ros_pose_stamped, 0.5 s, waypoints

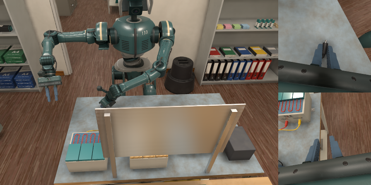R 495 -472 185, 64 9 -76, 16 -99 1, 26. L 385 -224 17, -35 -43 -83, -77 64 -1, 13. Base. Camera 1342 -88 913, -76 7 -64, 9 100 1
right_pose: {position: {x: 0.4953, y: -0.4724, z: 0.1851}, orientation: {x: -0.936, y: -0.075, z: -0.342, w: 0.022}}
right_gripper: {position: 0.0263}
left_pose: {position: {x: 0.3849, y: -0.2245, z: 0.0170}, orientation: {x: 0.405, y: -0.867, z: 0.127, w: 0.263}}
left_gripper: {position: 0.0126}
base: {forward: 0.0000, left: 0.0000, turn_left: 0.000}

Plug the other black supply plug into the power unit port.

right_pose: {position: {x: 0.4952, y: -0.4724, z: 0.1851}, orientation: {x: -0.936, y: -0.075, z: -0.342, w: 0.022}}
left_pose: {position: {x: 0.3968, y: -0.1841, z: 0.0602}, orientation: {x: 0.493, y: -0.820, z: 0.152, w: 0.250}}
left_gripper: {position: 0.0000}
